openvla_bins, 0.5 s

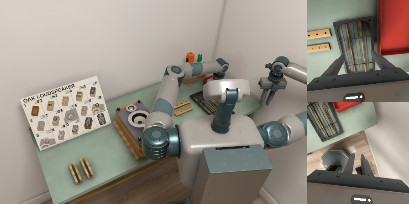R 628 4 1498, -2 73 68, 100 1 2, 24. L 382 -21 1700, -3 73 68, 86 -33 39, 106. Base. Camera 1990, 2 -74 -68

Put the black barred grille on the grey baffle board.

126 128 127 128 128 128 48 127 128 128 128 128 128 211 128 128 128
